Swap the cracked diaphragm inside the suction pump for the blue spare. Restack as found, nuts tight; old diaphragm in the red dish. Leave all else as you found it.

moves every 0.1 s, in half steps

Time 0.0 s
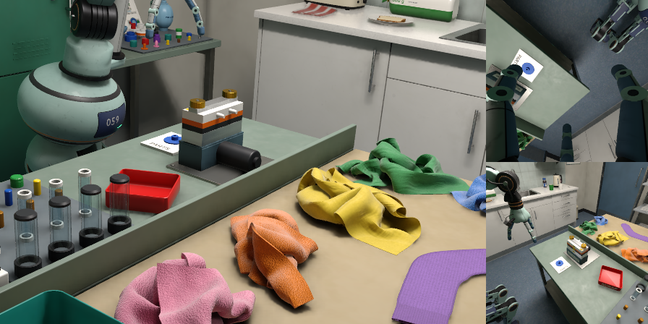C521 R459583685500600501543499590142t500418647i571541647m429541647e420513762

hold
B500499500
B501496500
B503491500
B504487500
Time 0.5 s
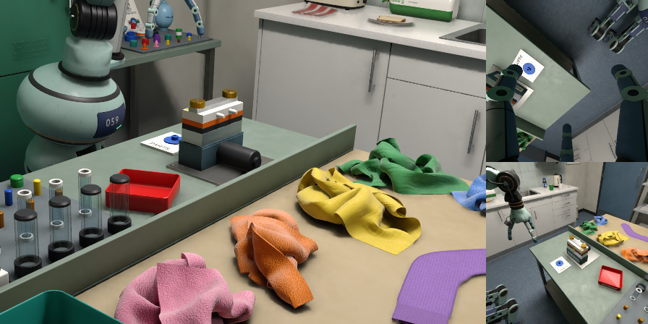C521 R459583683500600501543499590142t500418647i571541647m429541647e420513760

B505483500
B506479500
B507476500
B508473500
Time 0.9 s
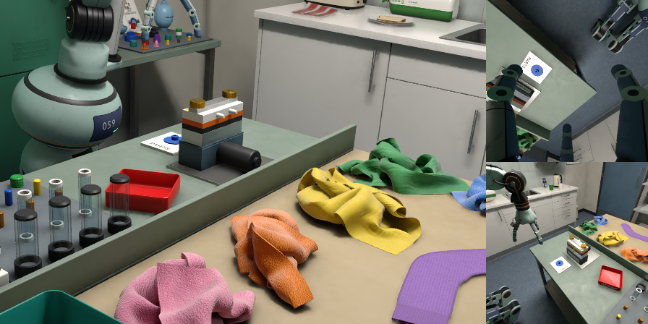C521 R457583674500600501543499590142t500418647i571541647m429541647e418513751

B508470500
B509468500
B510465501
B510464501
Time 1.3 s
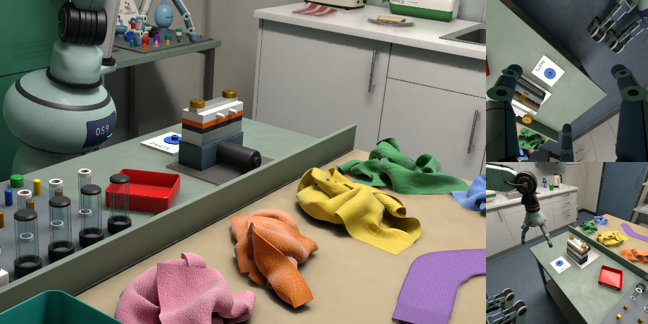C521 R455583660500600501543499591142t500418647i571541647m429541647e416513736

B511463500
B511462500
B511462500
B510463500
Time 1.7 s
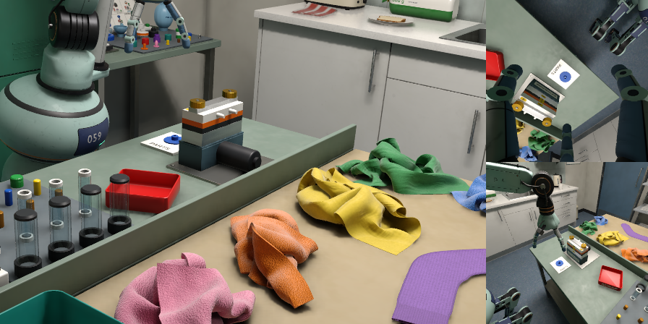C521 R453583644500600501542499591142t500418647i571541647m429541647e413513719

B510464500
B510466500
B510467500
B509469500
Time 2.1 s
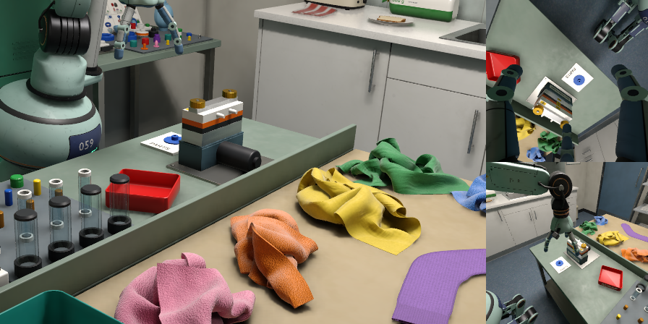C521 R450583629500600501542499591142t500418647i571541647m429541647e410513704

B508472501
B507475501
B506478500
B505482500
